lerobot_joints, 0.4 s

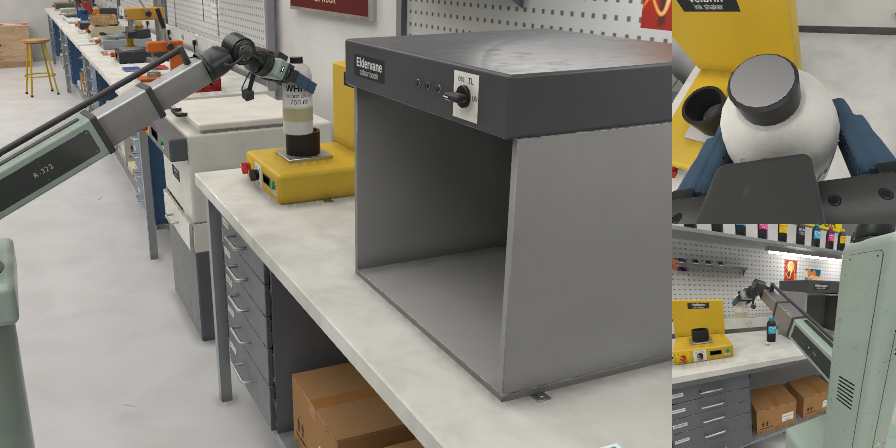R joints -8 114 122 122 13 -56 -13, 897 165 348, 81 30 -50, 35 -94 0, 84. Camera 219 -1787 662, 35 88 -32, 93 -37 -1
{"j1.pos": -8.4, "j2.pos": 114.4, "j3.pos": 122.0, "j4.pos": 122.0, "j5.pos": 12.5, "j6.pos": -55.7, "j7.pos": -13.2, "grip.pos": 89}

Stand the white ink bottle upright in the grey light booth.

{"j1.pos": 1.0, "j2.pos": 115.5, "j3.pos": 93.1, "j4.pos": 93.1, "j5.pos": 17.4, "j6.pos": -57.9, "j7.pos": -18.0, "grip.pos": 79}
